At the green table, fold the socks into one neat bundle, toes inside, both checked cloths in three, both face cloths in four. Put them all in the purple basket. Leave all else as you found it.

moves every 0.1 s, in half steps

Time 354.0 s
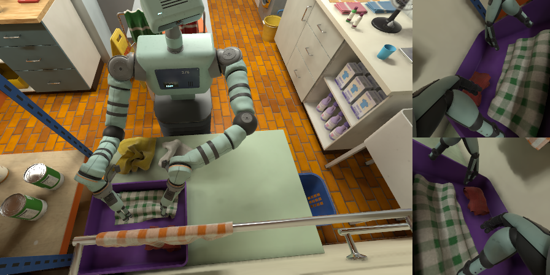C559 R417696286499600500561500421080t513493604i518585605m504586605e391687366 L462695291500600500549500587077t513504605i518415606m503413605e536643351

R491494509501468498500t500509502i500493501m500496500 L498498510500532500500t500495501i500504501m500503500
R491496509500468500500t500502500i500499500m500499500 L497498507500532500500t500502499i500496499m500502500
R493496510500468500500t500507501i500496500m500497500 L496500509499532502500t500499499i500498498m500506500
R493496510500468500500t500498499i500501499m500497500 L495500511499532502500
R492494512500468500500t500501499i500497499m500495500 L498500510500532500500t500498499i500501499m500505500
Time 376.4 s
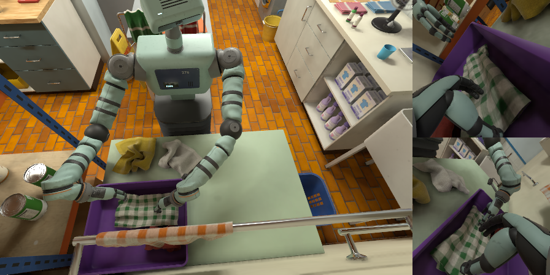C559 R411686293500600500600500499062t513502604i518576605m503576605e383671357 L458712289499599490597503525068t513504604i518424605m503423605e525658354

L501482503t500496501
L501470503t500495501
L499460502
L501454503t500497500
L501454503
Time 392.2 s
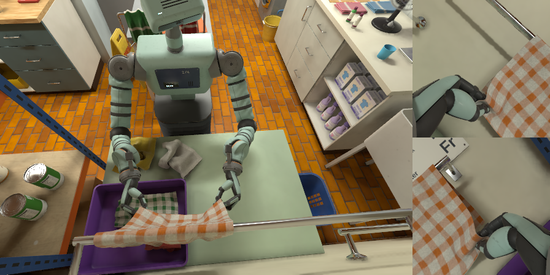C559 R455642275586500449449503414000t510542601i518543604m503546605e397688365 L507642279423500436436496577000t512463603i519456605m504456604e551688377

R497474536508494506500e482488492 L498476534509506495500
R496472538508494506500 L500476535510504493500
R495472537508496508500 L498476534510504493500
R495472535506494507500 L496474533507506494500
R497470536504494506500 L497472536505506493500
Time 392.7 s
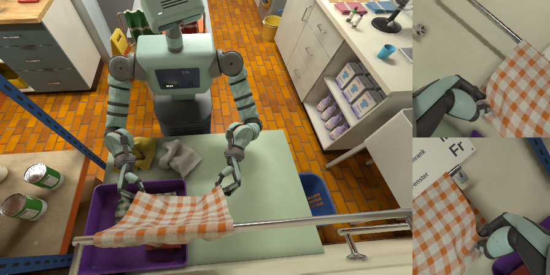C559 R454635285588509453453507412000t510542601i518543604m503546605e393685363 L507635288420509440440493579000t512463603i519457605m504456604e555684376

R497468536503494508500 L499470537503506493500
R499466537503494508500m501491495 L497468536502506495500
R496466538504494506500 L497466536504506495500
R496466538504494506500 L497464536505506493500
R497466536503496508500 L497464536505506493500
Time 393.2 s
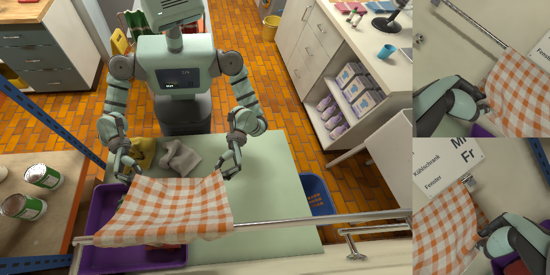C559 R454627295589516458457507410000t510542601i518543604m505546605e391680360 L506627298418516445443493582000t512463603i519457605m504456604e560678374

R497464536503496508500 L496464538505506493500
R497464536504494506500 L496464538505506493500
R497464536504494506500 L497462536503504493500
R497464536503494508500 L497462536503504493500
R497464536503494508500 L497464536505506493500
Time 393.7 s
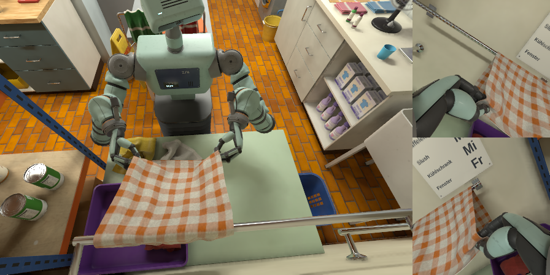C559 R453618303590522462460507409000t510542601i518543604m505547605e388671354 L505618307417522449446493584000t512463603i519457605m504456604e565668370

R497466536504494506500 L497466536504506495500
R497466536504494506500 L499466537504506495500
R495466535501496507500 L497466536503506493500
R495468535499496506500 L497468536501504492500
R497470536501496507500 L497470536501504492500
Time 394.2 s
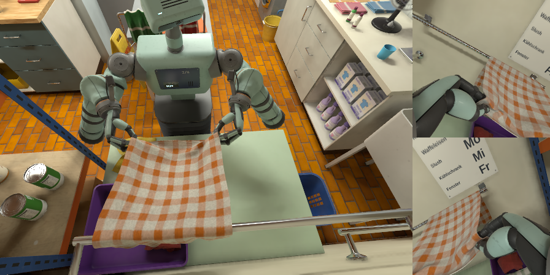C559 R452608314590529467464506407000t510542600i518543604m505547605e384659351 L505608318416529454450493586000t512462603i519457605m504456604e570655368

R497470536500496509500 L497470536501504494500
R498468534499496508500 L498468534501504494500
R498468534499496506500 L498468534501504492500
R495470535501496507500 L498468534501504492500e511456500
R499498502500500500500 L498508490499500502500e493518497
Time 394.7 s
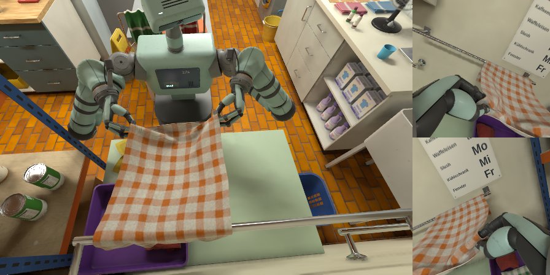C559 R452603320589534469466504406000t510542600i518543604m505547605e381650349 L504600327417536457453496588000t512462603i519457605m504456604e575642368

R498498504
hold
hold
L498500505
hold
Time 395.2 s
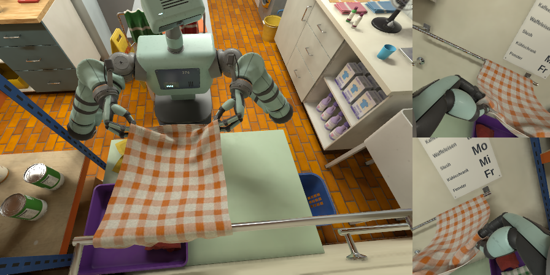C559 R452603320589534469466504406000t510542600i518543604m505547605e381649349 L505603324417534456452495588000t512462603i519457605m504455604e574647368

hold
hold
hold
hold
hold
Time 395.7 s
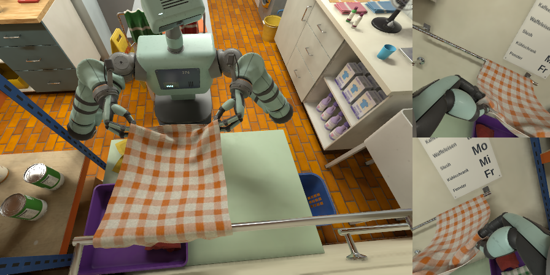C559 R452603320589534469466504406000t510542600i518543604m505547605e381649349 L505603324417533456452495588000t512462603i519457605m504455604e574647368

hold
hold
hold
B500501500
B499508500
B497519500
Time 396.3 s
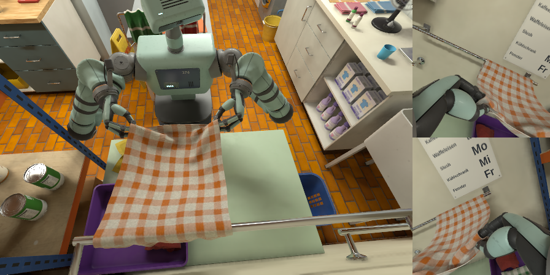C559 R452603320589533469466505406000t510542600i518543604m505547605e382649349 L505603324417534456452495588000t512462603i519457605m504455604e575647368

B496531500
R515498505 B495542501
B494551501
B493557500
B492560500
